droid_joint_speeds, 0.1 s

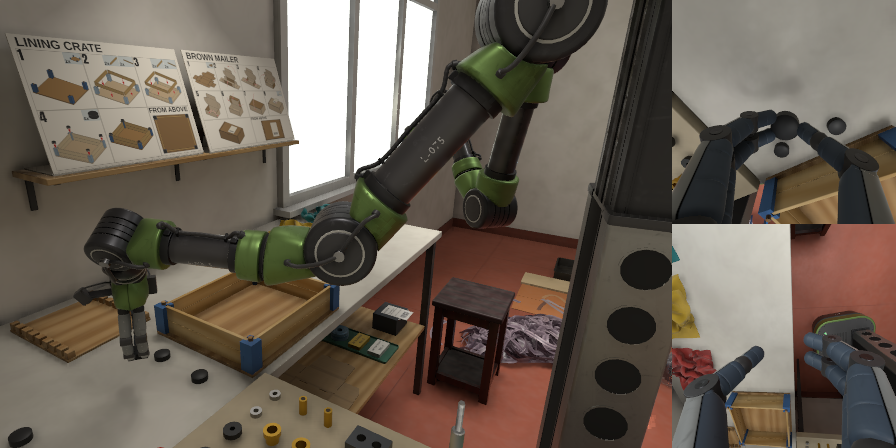R joints 50 4 135 30 -102 153, 376 -473 289, 8 -1 -100, -99 11 -8, 44, tips 0 -31 146, 12 30 146, -12 30 146. L joints 18 30 63 33 -78 113, 661 354 93, -4 5 -100, 69 -72 -6, 22, tips 0 22 143, 12 -17 146, -12 -16 146. Torso joints 679. Base. Camera 76 832 553, 37 -88 -31, -92 -39 2

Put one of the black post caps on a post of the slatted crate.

[0.00, 0.00, 0.00, 0.00, 0.00, 0.00, 0.65, 0.000, 0.000, 0.000, 0.000, 0.000, 0.000, 0.000, 0.000, 0.000, -0.28, -0.40, 0.75, -0.07, -0.18, 0.32, 0.95, 0.000, 0.000, 0.000, 0.000, 0.000, 0.000, 0.000, 0.000, 0.000, 0.000, 0.000, 0.000, 0.00]
